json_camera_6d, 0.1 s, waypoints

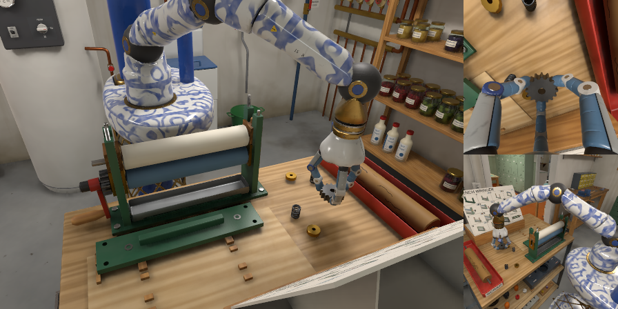R 227 82 699, -2 84 54, 80 34 -50, 40, tips 0 -26 146, 25 15 146, -25 15 146. Base. Camera 519, 2 -84 -54
{"arm": {"position": [0.227, 0.082, 0.699], "rotation": [0.606, -0.416, 0.678, 0.795, 0.344, -0.500], "gripper": 0.040, "thumb": [0.000, -0.026, 0.146], "index": [0.025, 0.015, 0.146], "middle": [-0.025, 0.015, 0.146]}, "base": [0.000, 0.000, 0.000]}

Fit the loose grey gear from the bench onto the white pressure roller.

{"arm": {"position": [0.198, 0.021, 0.659], "rotation": [0.602, -0.420, 0.679, 0.798, 0.344, -0.495], "gripper": 0.026, "thumb": [0.000, 0.001, 0.133], "index": [-0.006, -0.004, 0.127], "middle": [0.007, -0.005, 0.126]}, "base": [0.000, 0.000, 0.000]}
